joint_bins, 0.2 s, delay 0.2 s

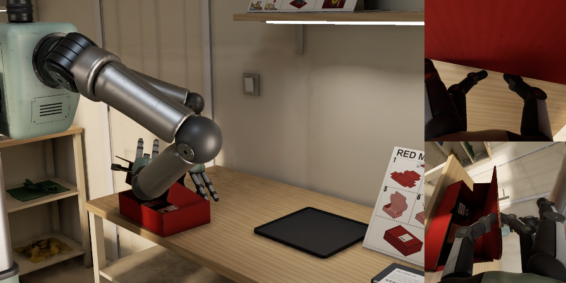R joints 40 62 -111 127 35 3 49, 372 -35 202, 52 84 -14, 27 -1 96, 0, tips 0 -4 142, 23 79 145, 0 10 145, -23 84 143. L joints 77 -4 -110 44 -72 6 57, 581 15 53, -8 3 -100, -10 99 3, 29, tips 0 24 144, 23 -103 129, 0 -22 146, -23 -101 131. Torso joints 922. Base. Camera -542 -1432 685, 63 74 -24, 76 -65 -3

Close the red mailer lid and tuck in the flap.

125 117 122 110 146 146 108 0 128 128 128 128 128 128 128 128 128 128 128 128 128 129 129 130 128 127 129 58 128 128 128 128 128 128 128 128 128 128 128 128 128 128 128 128
